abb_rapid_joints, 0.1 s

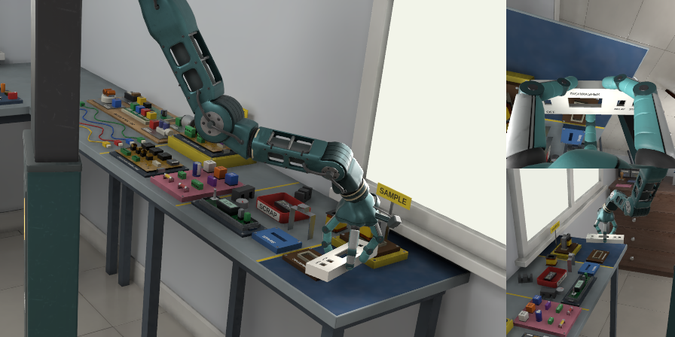R joints 36 25 63 28 -58 132, 506 -252 875, 0 -1 -100, -100 -7 0, 59, tips 0 -32 149, 26 15 149, -46 26 152. Torso joints 810. Base. Camera -228 -1640 1622, 31 89 -34, 95 -30 10
MoveAbsJ [35.7,24.9,63.1,28.5,-58.0,131.6], vmax, fine, tool0;
g_MoveTo 59.4;
Set_thumb [0.0,-31.5,149.4];
Set_index [25.6,14.8,149.2];
Set_middle [-45.8,26.4,152.4];
Set_torso [810.1];
Set_base [0.0,0.0,0.0];

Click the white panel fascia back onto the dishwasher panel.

MoveAbsJ [34.5,20.5,75.7,30.4,-69.2,128.0], vmax, fine, tool0;
g_MoveTo 44.4;
Set_thumb [0.0,-18.5,144.9];
Set_index [3.6,1.5,137.9];
Set_middle [-4.1,2.3,137.5];
